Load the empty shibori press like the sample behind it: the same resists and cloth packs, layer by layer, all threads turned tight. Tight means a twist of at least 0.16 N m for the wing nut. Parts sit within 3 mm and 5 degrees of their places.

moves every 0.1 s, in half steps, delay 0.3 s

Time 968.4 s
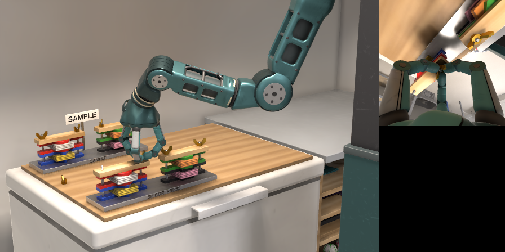C516 R470625619500600500573500432010t500485636i510506637m489506636e547578612

R498500501500536498500
R498500501500528498500
R496500501500520500500
R495500503500516500500
R495500503500514500500t500515489i485490485m516490486
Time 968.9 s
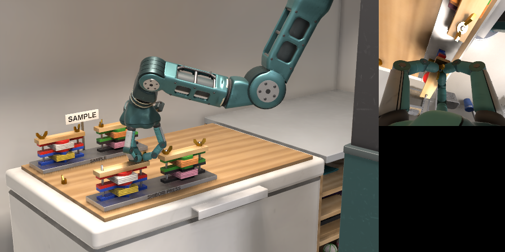C516 R470625619500600500548500412010t500484637i509505636m489506636e543576610

R495500503500514500500i485490486m516489486
R495500503500512500500i486490486m516489486
Ri486490486m515489486
Ri486490486m515489485
Rt500516488i486490486m515489485
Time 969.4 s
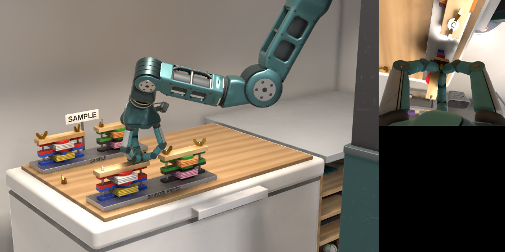C516 R470625618500600500536501407009t500483637i508505636m489506636e541575610

Ri486490486m515489485
Rt500509494i492494493m509493493
Rt500501499i499499499m501499499
R495498505t500499500i501500500m499500500
R495496505t500498500i502501500m498501500
Rt500498500i503502500m498501500
R495496505t500497500i503502500m497502500
R493488504t500493500i510506501m492505500
R493474504500502500500t500489500i514508500m485508499
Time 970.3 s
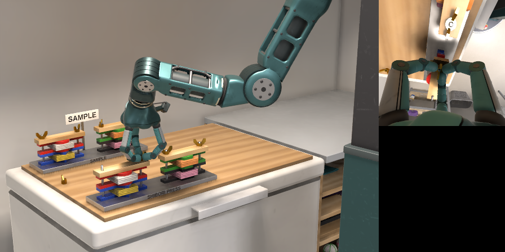C516 R470624618500600501535501406011t500482637i509505636m488507637e541575610

R490452506500506502500t500489500i514508500m482510498
R486430509501512506500t500494500m486508498
R480428514502520511500m496502500
R473448520502530517500m502499501
R464468529503540521500t500500499
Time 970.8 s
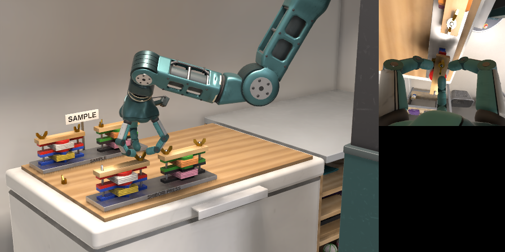C516 R468617619498600501532501405043t500469637i524514636m473516635e538574610

R456476539506550528500
R451474544506556534500
R450470548505560538500
R454468547503562538500
R456468545501562539500
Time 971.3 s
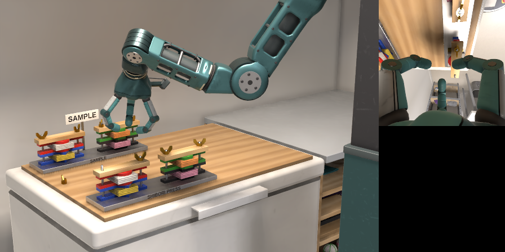C516 R459606627480598508497507400046t500469636i527515636m472516636e532570610

R460470540499560539500
R463474534495558538500
R462476528489556538500
R462480520485552538500
R460484513481548539500
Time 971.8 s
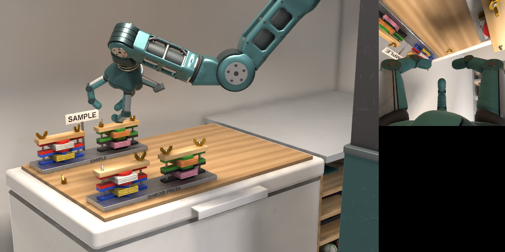C516 R448598638458587525448499415046t500468636i527515636m472516636e526566612

R459486507477546538500
R459488499471546536500
R463494491465548533500
R467498484460548530500
R473498477457548525500
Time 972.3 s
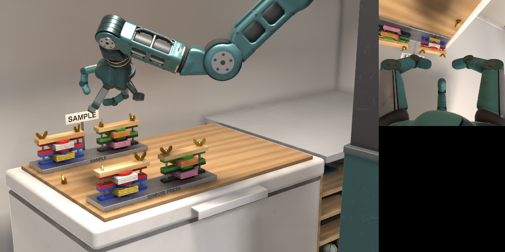C516 R437593643445575536421466449046t500468636i527515636m472516636e519560614

R478498472454550520500
R485500470452552513500
R489498467451554509500
R496496464450554503500
R504494464453554497500
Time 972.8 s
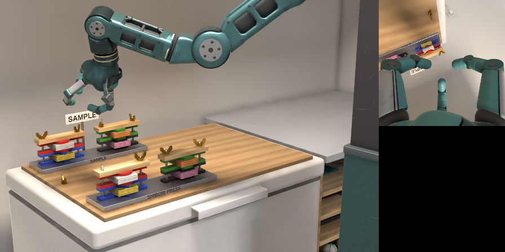C516 R429592638443574535422438504046t500468636i527515636m472516636e512553616

R510490467455556491500
R515486471458556486500
R522482476463556481500
R523480483471558477500
R519478490475560476500
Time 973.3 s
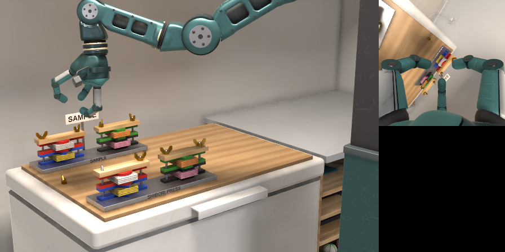C516 R429591629458587527441451564046t500468636i527515636m472516636e507545620

R511476496478564480500
R501474504483570486500
R491474510486574489500
R484472517490578489500
R476472523492582492500
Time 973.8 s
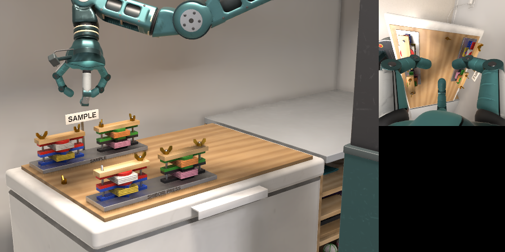C516 R434586624487598517480481596046t500468636i527515636m472516636e503537624

R469472528493584496500
R466474531494582501500
R461474534495580503500
R459474533494572507500
R460474532495560511500
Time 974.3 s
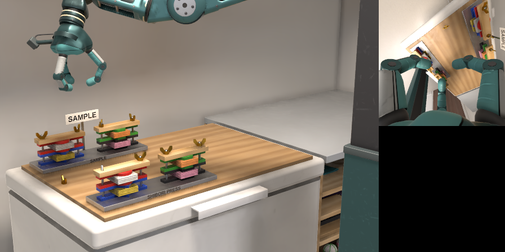C516 R430579629505599510547489587046t500468636i527515636m472516636e499528628

R467480525495548511500
R475484519496534507500
R483490512499522506500
R490494506
R495498503500504502500
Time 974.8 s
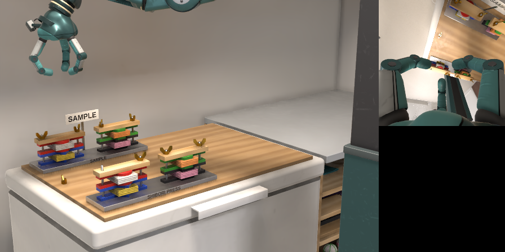C516 R420573637503600501589497545046t500468636i527515636m472516636e498522631

hold
hold
hold
R502502499
R502508499e502514499
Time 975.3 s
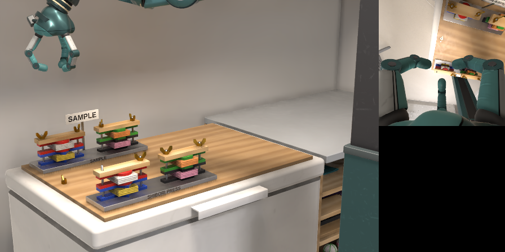C516 R417571638500600500594500535046t500468636i527515636m472516636e498520631

R500516500e500520500
R500526500e500526500
R500532502e500534500
R500540500e500542500
R500550500e500548500
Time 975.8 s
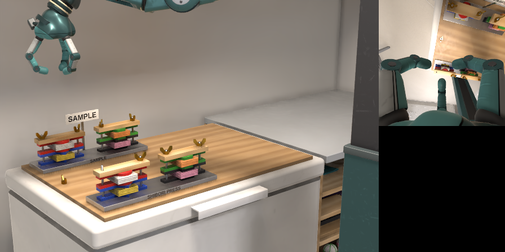C516 R417575638500600500594500535046t500468636i527515636m472516636e498524631

R500556500e500550498
R500558500e502550500
R500552500e500548500
R500548500e500548500
R500546500e500548500
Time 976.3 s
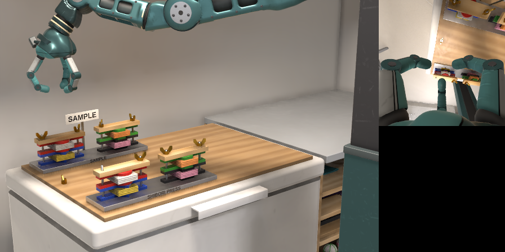C516 R417586638500600500594500535046t500468636i527515636m472516636e498534631

R500544500e500548500
R500544500e500548500
R500546500e500548500
R500546500e500548500
R500546500e500548500
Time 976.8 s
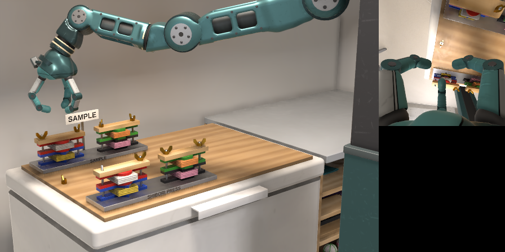C516 R417599638500600500594500535046t500468636i527515636m472516636e498546631

R500546500e500548500
R500550500e500548500
R500548500e500548500
R500546500e500548500
R500546502e500548500
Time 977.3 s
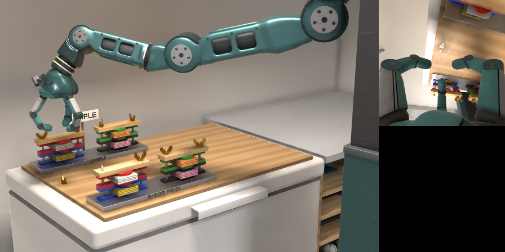C516 R417613638500600500594500535046t500468636i527515636m472516636e498561631

R500548502e500548500
R500546500e500548500
R500546500e500548500
R500546500e500548500
R500546500e500548500
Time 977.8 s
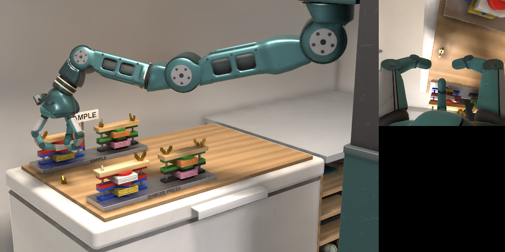C516 R417626638500600500594500535046t500468636i527515636m472516636e498574631

R500544500e500548500
R500538500e500546500
R500530500e500540500
R500520500
R500510500
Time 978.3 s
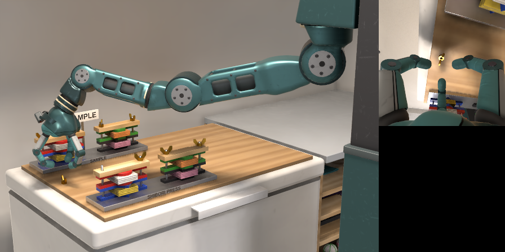C516 R417636638500600500594500535046t500468636i527515636m472516636e498584631

hold
hold
hold
hold
R502504500t500504500i496498500m504498500
R501508502
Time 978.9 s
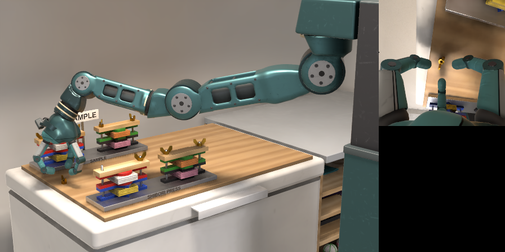C516 R417640638500600500594500535046t500468636i527515636m472516636e498589631

R501510502502500500500i496498500m504498500
R500512502i499499500m501499500
R500514500t500504498i495497497m505497497
R500512500t500500499i499499500m501499500
R500512500t500503499i495497498m505497498
R500512500t500500502i502501502m500500502
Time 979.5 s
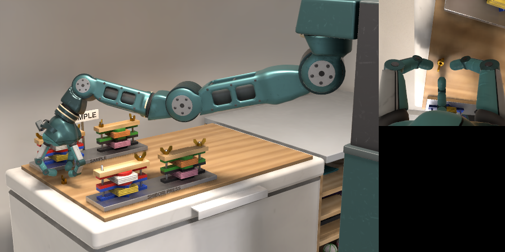C516 R417642639500600501594500535038t500472636i523513636m476514636e498590631

R502512500t500501500i498499500m502499500
R500512500t500500501i503502502m498501502
R500512500i502501501
R500512500
R502510500
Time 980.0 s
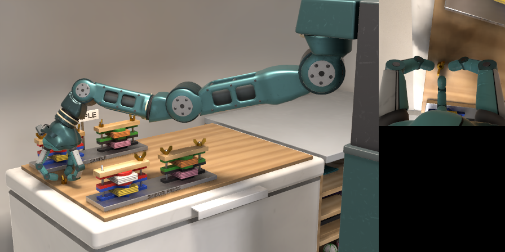C516 R417645639500600501594500535032t500475636i520512636m479512636e498591631

hold
hold
R498500500t500503500i497499500m503498500
Rt500505500i496497500m505497500
Rt500505500
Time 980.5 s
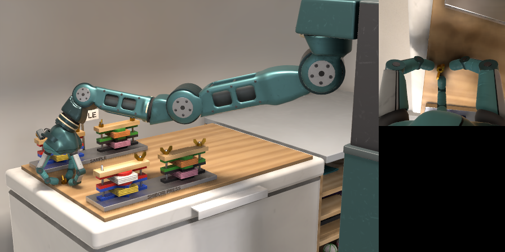C516 R417647639500600501594500535034t500475636i522513637m478513637e498591631

Rt500504500i496497500m505497500
Rt500503500i496497500m505497500
Rt500503500i496497500m505497500
Rt500503500i495497500m505497500
Rt500504500i495497500m505497500
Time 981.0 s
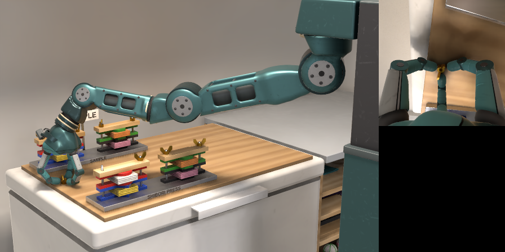C516 R417647639500600501594500535022t500481636i517510637m484509637e498590631

Rt500504500i495497500m505497500
Rt500499500i495497500m500500499
Rt500500499i499499499m502499498
Rt500506496i493496494m508495494
R500502500t500511493i489493490m514492490
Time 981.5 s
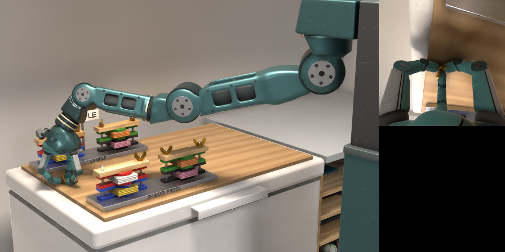C516 R417647639500600501594500535011t500484637i511506638m489506638e498590631

hold
Rm512493491
hold
hold
hold
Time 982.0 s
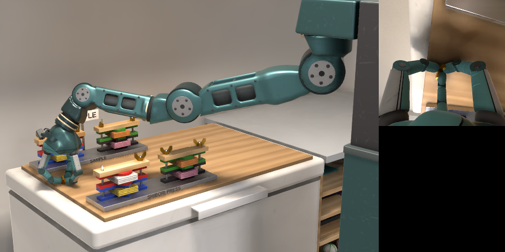C516 R417647639500600501594500535009t500484636i510506636m490506637e498590631

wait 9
Ri490493491m511492491
Ri490493491m511492491
Ri490493491m511492491
Ri490493491m511492491
Ri490493491m511492491
Rt500508496i492494494m508494494
R500500500t500503499i497498498m503498498
Rt500499500i501500500m499500500
R500498500t500498500i501501500m499501500
R500498500t500498500i502501500m498501500
R500498500t500498500i502501500m498501500
R500496500t500495500i506504500m494504500
R500494500t500490500i511506500m489506500
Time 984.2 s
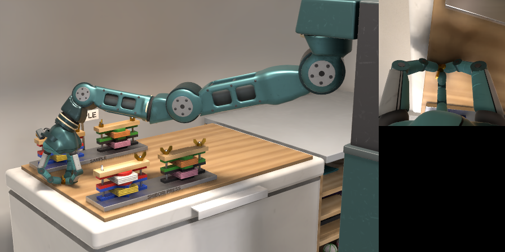C516 R417647639500600501594500535013t500482637i511506637m489506637e498591631

R500492500t500487501i514508500m486508500
R500486500
R500478500t500496501
R500474500t500499500
R500476500t500501499
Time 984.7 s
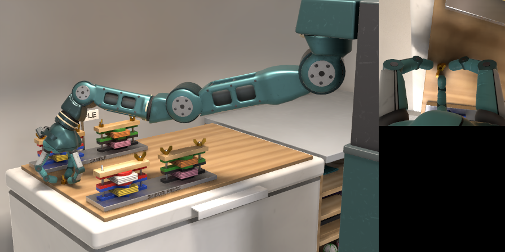C516 R417646639500600501594500535038t500470637i523513637m477513637e498591631

R502484500498500500500
R500490500
hold
R500498500
hold
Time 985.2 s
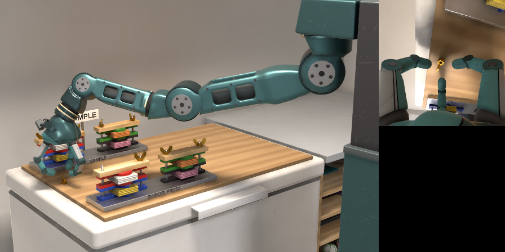C516 R417640639500600500594500535046t500469637i527516637m473516637e498589631

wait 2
R500502500500506500500t500504500i495497500m505497500
R500506498500518502500
R500510498500522502500t500505500
R500514498500518500500t500503499i497498498m503498498
R500512500500510500500t500502500i499500500m501500500
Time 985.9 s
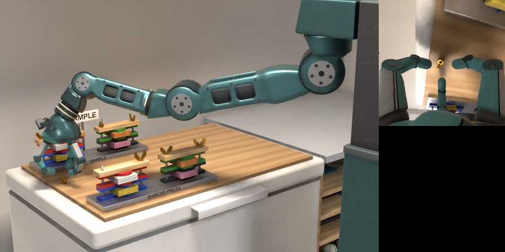C516 R417640639500600500595500532041t500471637i525514637m475514637e498591631

R500512500500506500500
R500512500m499500500
R500512500
R500512500
R500510500
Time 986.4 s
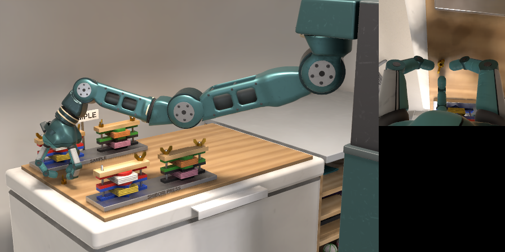C516 R417643639499600500598501521034t500475637i522513636m478513637e499594630

R500512500
R500512500
R500508500
hold
hold
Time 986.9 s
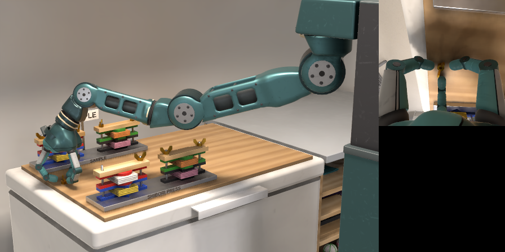C516 R417646638499600500598501521034t500475637i522513637m478513636e499595630

Rt500502500i498499500m501499500
R500500500502498499500t500505500i496497500m504498500
hold
R500500498500500500500t500504500i495497500m504498500
Rt500503500i495497500m504498500
Rt500503500m504498500
